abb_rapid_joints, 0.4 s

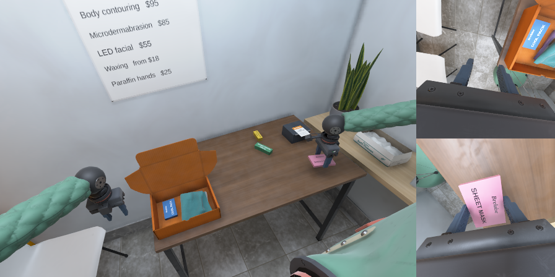R joints 66 78 -95 123 70 -70 -21, 543 -439 108, 0 0 -100, 94 -34 0, 69. L joints 100 77 -120 115 83 -71 34, 623 492 196, 0 0 -100, -9 -100 0, 50. Torso joints 816. Base. Camera 100 245 856, 74 -22 -64, -37 -92 -12
T_ROB_R: MoveAbsJ [66.2,78.2,-94.5,123.1,69.5,-69.6,-21.2], vmax, fine, tool0;
T_ROB_R: g_MoveTo 69.0;
T_ROB_L: MoveAbsJ [99.9,76.7,-119.6,115.3,83.2,-70.7,34.1], vmax, fine, tool0;
T_ROB_L: g_MoveTo 49.8;
Set_torso [816.3];
Set_base [0.0,0.0,0.0];

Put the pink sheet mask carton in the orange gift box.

T_ROB_R: MoveAbsJ [66.2,69.9,-91.4,125.0,69.0,-75.6,0.9], vmax, fine, tool0;
T_ROB_R: g_MoveTo 67.2;
T_ROB_L: MoveAbsJ [99.9,76.8,-119.6,115.4,83.2,-70.7,34.2], vmax, fine, tool0;
